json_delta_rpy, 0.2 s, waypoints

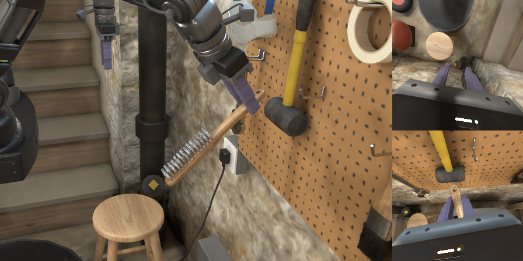R 575 -517 1118, 57 8 -82, 16 -99 2, 21. L 425 221 975, -1 0 -100, 1 100 0, 42. Camera 175 -1228 1460, 34 83 -45, 93 -36 5

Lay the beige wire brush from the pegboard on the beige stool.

{"right": {"position": {"x": -8.8, "y": 42.5, "z": -33.5}, "rotation": {"roll": -0.4, "pitch": 4.6, "yaw": 8.0}, "grip": 0.00}, "left": {"position": {"x": -0.2, "y": -0.1, "z": 0.0}}}
